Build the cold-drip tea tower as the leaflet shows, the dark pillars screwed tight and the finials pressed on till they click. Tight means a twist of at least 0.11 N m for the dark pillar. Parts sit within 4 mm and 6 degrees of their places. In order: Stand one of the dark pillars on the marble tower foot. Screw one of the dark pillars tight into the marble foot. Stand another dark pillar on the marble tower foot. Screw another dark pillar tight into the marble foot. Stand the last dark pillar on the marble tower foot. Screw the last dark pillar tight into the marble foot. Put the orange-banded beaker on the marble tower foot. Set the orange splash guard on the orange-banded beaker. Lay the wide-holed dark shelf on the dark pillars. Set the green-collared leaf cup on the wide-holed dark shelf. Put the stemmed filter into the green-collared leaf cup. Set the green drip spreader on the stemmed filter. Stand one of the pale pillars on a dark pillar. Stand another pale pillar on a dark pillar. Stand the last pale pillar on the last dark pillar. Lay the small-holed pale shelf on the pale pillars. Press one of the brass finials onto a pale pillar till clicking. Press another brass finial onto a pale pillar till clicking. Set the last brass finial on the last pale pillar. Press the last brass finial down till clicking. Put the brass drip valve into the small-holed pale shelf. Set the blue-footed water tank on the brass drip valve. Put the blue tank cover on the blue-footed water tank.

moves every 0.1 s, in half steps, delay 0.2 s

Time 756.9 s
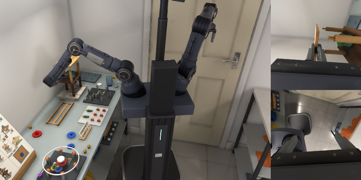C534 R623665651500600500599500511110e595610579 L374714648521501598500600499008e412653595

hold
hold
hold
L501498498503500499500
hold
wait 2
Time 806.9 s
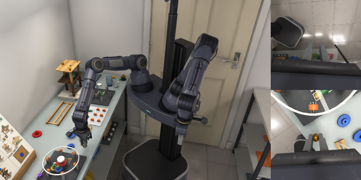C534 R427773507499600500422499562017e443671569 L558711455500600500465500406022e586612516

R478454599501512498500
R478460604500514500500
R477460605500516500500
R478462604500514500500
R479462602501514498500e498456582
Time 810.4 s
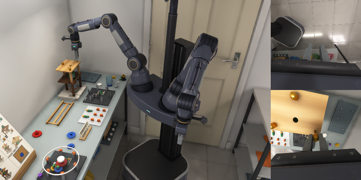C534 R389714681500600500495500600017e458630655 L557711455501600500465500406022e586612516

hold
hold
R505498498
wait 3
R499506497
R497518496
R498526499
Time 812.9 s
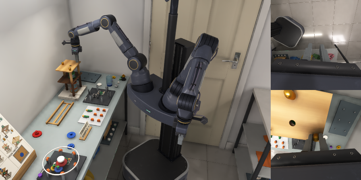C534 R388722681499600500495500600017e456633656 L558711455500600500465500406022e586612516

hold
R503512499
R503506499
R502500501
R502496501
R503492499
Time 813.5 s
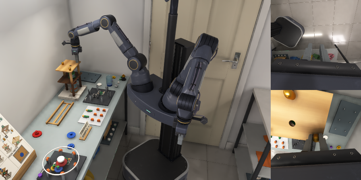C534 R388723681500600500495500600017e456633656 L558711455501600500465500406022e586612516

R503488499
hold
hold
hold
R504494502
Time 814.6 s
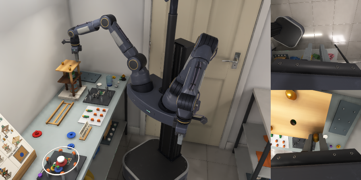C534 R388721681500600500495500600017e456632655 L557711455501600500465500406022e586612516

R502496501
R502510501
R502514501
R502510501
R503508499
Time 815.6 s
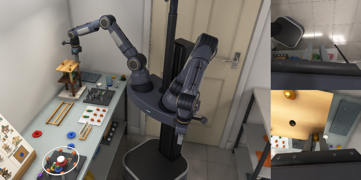C534 R388723681500600500495500600017e456633655 L557711455501600500465500406022e586612516

hold
hold
R504492502
R502486501
R502478501
R503474499
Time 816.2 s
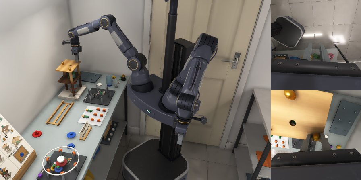C534 R388722681500600500495500600027e456633655 L557711455501600500465500406022e586612516

R503476499
R502482501
R502490501
hold
hold
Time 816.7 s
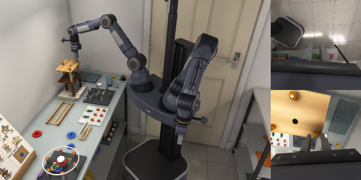C534 R388717681500600500495500600027e457631655 L557711455501600500465500406022e586612516

R502498501500500500473
hold
hold
hold
hold
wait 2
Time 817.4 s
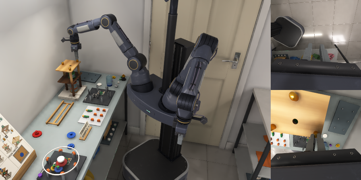C534 R388717681500600500495500600000e457631655 L557711455501600500465500406022e586612516

R503502499
R503506499
R503510499
R504512502
R504518502
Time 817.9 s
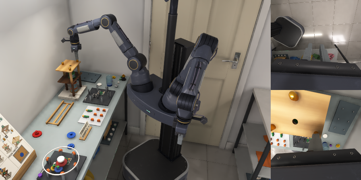C534 R388717681500600500495500600000e457632655 L557711455501600500465500406022e586612516

R504524502
R503530499
R503534499
hold
hold
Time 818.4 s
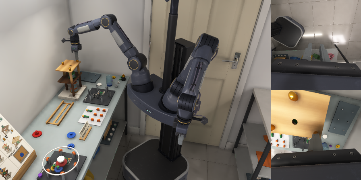C534 R388718681499600500495499600000e457632655 L558711455500600500465500406022e586612516

R503524499
R503514499
R502504501
R502496501498500499527
R504494500
R504494500
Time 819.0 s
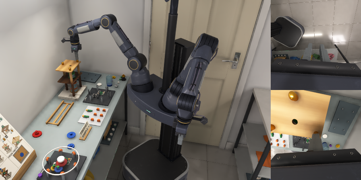C534 R388718681500600500495500600000e457632655 L558711455501600500465500406022e586612516

hold
hold
R502498501
hold
hold
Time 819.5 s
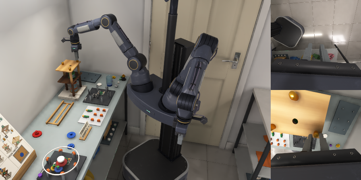C534 R388717681500600500495500600019e457631655 L557711455501600500465500406022e586612516

R502500501
R502510501
R503520499e497506510
R503524499
R502518501
R502512501
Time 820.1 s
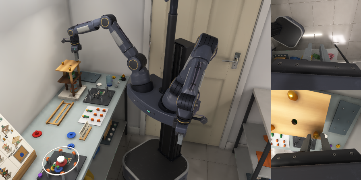C534 R388719681500600500495500600027e457632655 L557711455501600500465500406022e586612516

hold
hold
R503498499500500500473
hold
hold
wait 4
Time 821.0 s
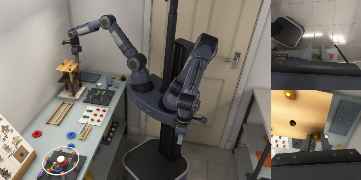C534 R388722681500600500495500600027e456633656 L557711455501600500465500406022e586612516

hold
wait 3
R502496501
R502492501
hold
hold
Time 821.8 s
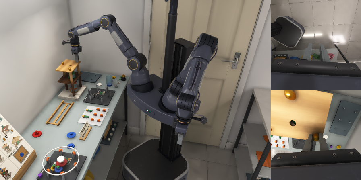C534 R388722681500600500495500600017e456633656 L557711455501600500465500406022e586612516

hold
R504504500
R504510500499500502510
R502508501
R502506501500500500500
hold
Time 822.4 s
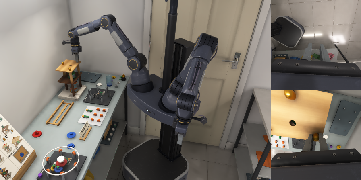C534 R388722681500600500495500600017e456633656 L557711455501600500465500406022e586612516

hold
hold
hold
R503486499
R504472502
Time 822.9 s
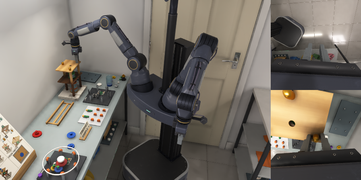C534 R388723681500600500495500600027e456633656 L557711455501600500465500406022e586612516

R507450504500502500500
R515438506500508500503
R533448515500518500500
R551476524500528500500
R565504531500534500500
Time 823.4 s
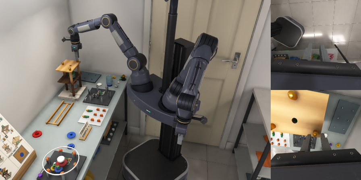C534 R390714681500600500498500600027e459630655 L557711455501600500465500406022e586612516

R570524534500538500500
R571538532500538500500
R569544533500538500500
R570548534500540500500
R572548535500540500500
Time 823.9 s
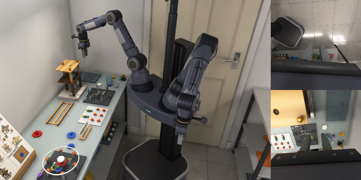C534 R405716689500600500527500596030e467624654 L557711455501600500465500406022e586612516

R573550533500538500500
R571550532500538500500
R571550532500538500500
R570550534500540500500
R570550534500540500500
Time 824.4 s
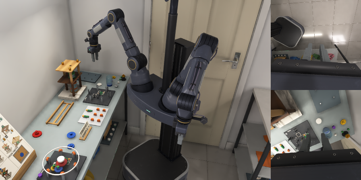C534 R423729697500600500559500581030e470623656 L557711455501600500465500406022e586612516

R570550534500538500500
R570550534500538500500
R569548533500538500500
R570550534500540500500
R569548531500538500500e506524537
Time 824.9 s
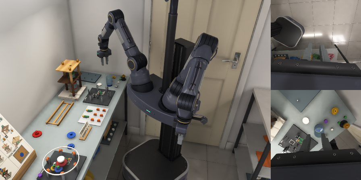C534 R441743706500600500583500555030e469626661 L557711455501600500465500406022e586612516

R569550531500538500500
R571550532500538500500
R569550533500538500500
R569548533501538498500
R567548532501538498500
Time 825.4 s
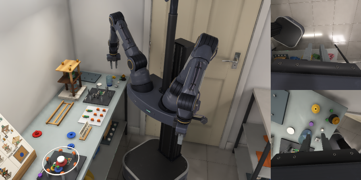C534 R459756715500600499597500522030e470634671 L558711455501600500465500406022e586612516

R565546531500536500500
R551536524502528501500
R535522516502518501500
R517510506500510500500
hold
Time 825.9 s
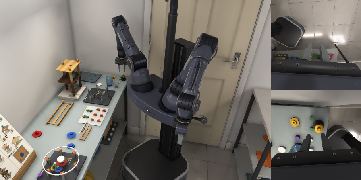C534 R476768723500600500600500491030e473643682 L558711456500600500465500406022e586612516

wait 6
R500500500
hold
hold
hold
R503506499
R503516499
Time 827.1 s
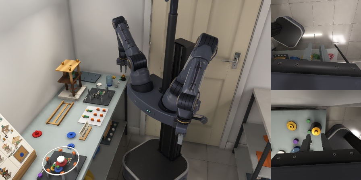C534 R478770724500600500599500486030e473645683 L558711456501600500465500406022e586612516

R503528499
R502534501502500501500
R503532499
R502522501
R500510500
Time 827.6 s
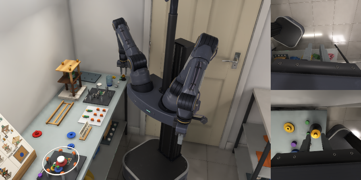C534 R478776724500600500599500486030e473648686 L558711456501600500465500406022e586612516

hold
hold
R501498498500500500470
hold
hold
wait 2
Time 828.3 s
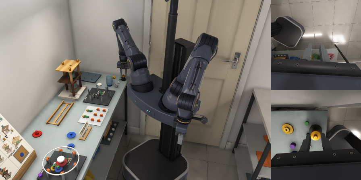C534 R478778724500600500599500486030e473650687 L558711456501600500465500406022e586612516

hold
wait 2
R500488500
R500472500
R498446499
R494424495500498500500
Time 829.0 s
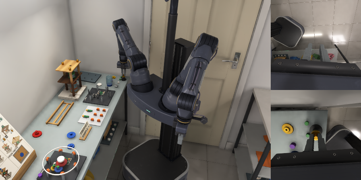C534 R478778724500600500599500486011e473650687 L558711456501600500465500406022e586612516

R473412482500492500500
R452414471500486500500
R432424458500480500500
R423434454498478499500
R416436450500476500500
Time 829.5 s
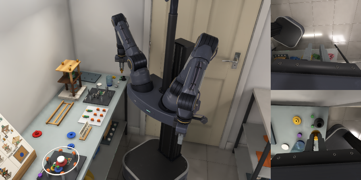C534 R472759720500600500600501492011e472636675 L558711456501600500465500406022e586612516

R419438452500478500500
R416438448500476500500
R417438451500476500500
R417438451500476500500
R419438452500478500500
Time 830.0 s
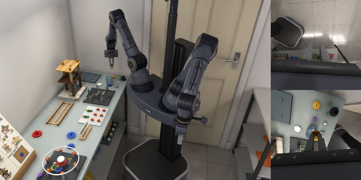C534 R451743708500600500599500512011e471625660 L557711455501600500465500406022e586612516

R416438450500478500500
R417440451497476501500
R417440451497476501500
R417438451500476500500
R419438452500478500500e498500495
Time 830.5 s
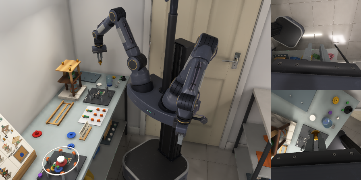C534 R429727695500600500594500533011e473620651 L557711455501600500465500406022e586612516

R419438452499478502500
R417438451499476502500
R416442450500476500500
R414450449500476500500
R412464448500474500500
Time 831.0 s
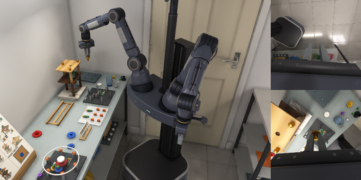C534 R407711682500600500585500552011e471620649 L557711455501600500465500406022e586612516

R410488447500474500500
R416514450499476502500
R433524459499480502500
R457518474499488502500
R480508487499494502500
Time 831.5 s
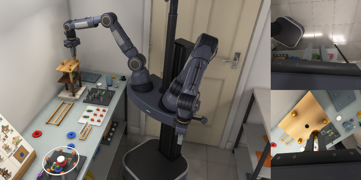C534 R384705668501600500571500570011e457628648 L557711455501600500465500406022e586612516

hold
R503498499
R503498499502500501500
hold
hold
